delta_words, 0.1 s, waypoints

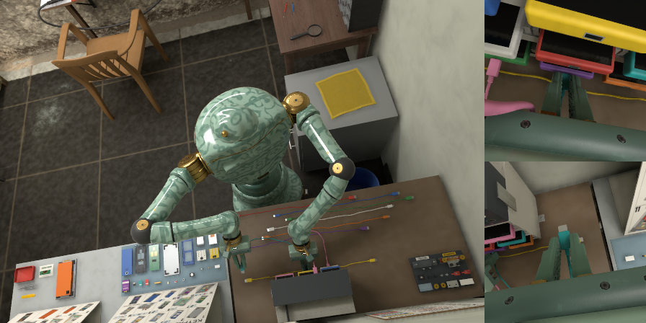R -258 1362 135, 9 77 -63, -99 0 -14, 14. L -13 1530 133, 8 77 -63, -99 0 -13, 11. Base. Camera 1577, -17 91 38, 98 18 0

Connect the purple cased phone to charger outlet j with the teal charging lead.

R down 1 near 1 close 14 L near 2 tipnear 1 open 6 B500500500
